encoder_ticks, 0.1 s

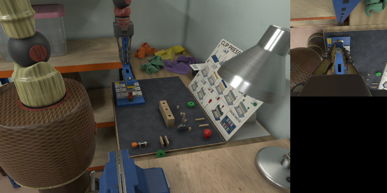R joints -40 -5 35 110 0 40 -52, 361 278 128, 0 0 -100, 100 4 0, 19. Torso joints 249. Camera 309 -720 551, 13 83 -55, 99 -15 0
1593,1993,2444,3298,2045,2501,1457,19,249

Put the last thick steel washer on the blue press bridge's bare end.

1592,1997,2446,3297,2045,2497,1457,30,249
